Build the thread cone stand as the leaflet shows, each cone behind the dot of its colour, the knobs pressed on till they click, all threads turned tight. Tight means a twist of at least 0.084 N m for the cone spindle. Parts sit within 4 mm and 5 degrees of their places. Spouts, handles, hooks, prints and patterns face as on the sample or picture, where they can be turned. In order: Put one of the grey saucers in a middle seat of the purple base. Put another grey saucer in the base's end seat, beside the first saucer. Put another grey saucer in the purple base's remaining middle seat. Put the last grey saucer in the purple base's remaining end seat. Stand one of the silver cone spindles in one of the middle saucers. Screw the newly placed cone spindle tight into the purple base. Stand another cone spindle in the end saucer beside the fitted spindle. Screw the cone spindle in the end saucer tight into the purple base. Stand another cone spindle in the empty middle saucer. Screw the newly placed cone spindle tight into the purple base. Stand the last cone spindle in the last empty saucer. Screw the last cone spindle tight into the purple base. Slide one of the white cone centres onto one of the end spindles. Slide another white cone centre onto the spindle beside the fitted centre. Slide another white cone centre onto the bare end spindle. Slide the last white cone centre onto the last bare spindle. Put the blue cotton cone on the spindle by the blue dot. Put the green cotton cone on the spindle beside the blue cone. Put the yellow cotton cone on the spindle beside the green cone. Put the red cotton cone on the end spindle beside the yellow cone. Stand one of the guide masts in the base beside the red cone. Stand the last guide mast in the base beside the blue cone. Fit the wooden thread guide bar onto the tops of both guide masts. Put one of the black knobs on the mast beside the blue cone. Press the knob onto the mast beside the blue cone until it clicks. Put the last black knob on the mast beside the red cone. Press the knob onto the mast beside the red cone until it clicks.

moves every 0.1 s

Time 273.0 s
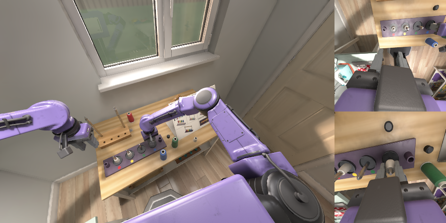C550 R474685334500600500588500547026e539579322 L418621297500600500597500523040e388531227

R500522500
R500515500
hold
R500503500500500500514
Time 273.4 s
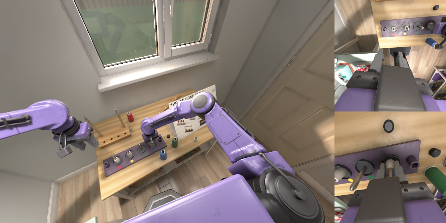C550 R474691334500600500588500547026e538583321 L418621297500600500597500523040e388531227

R500501500
hold
hold
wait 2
R500494500
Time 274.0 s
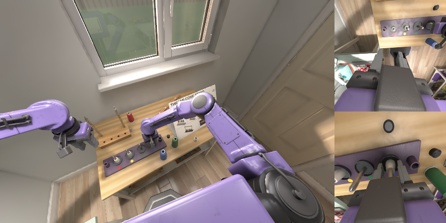C550 R474692334500600500588500547040e537583321 L418621297500600500597500523040e388531227

R500486500
R500471500
R501459500
R504451500e517468503
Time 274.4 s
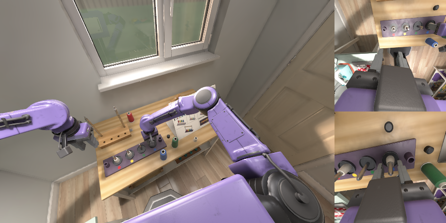C550 R474682334500600500588500547040e539577321 L418621297500600500597500523040e388531227

R510450501e522466502
R527459503e535470503
R546471506499501500500
R561482507499502500500
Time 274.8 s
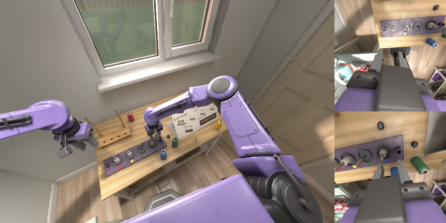C550 R481670335500600501588500547040e550567323 L418621297500600500597500523040e388531227

R568488508499503500506e560482497
R569492507e562486493
R566494507500502500500e560491490
R556497505e550494489
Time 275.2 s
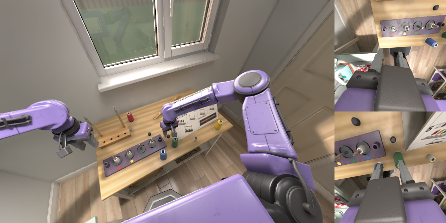C550 R506665338499600500590501544046e570561321 L418621297500600500597500523040e388531227

R545499504500502499500e539498490
R531500503
R522500503
R524502503
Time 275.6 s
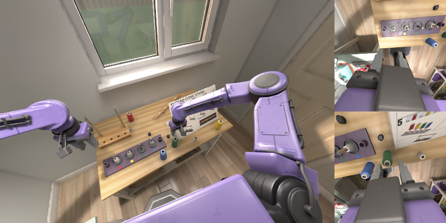C550 R517665339500600500590500543046e581561318 L418621297500600500597500523040e388531227

R532505504499501500500
R545511505500502500500e534508487
R555518507e539513484
R559527507500502500500e539519483
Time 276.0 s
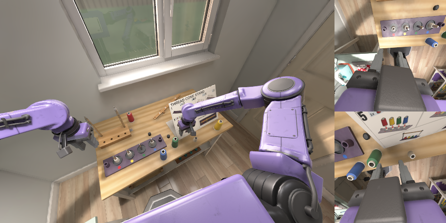C550 R529668341499600500591500541046e591563314 L418621297500600500597500523040e388531227

R558535506e534521484
R553538506500502499500e526521487
R547537505
R535529504
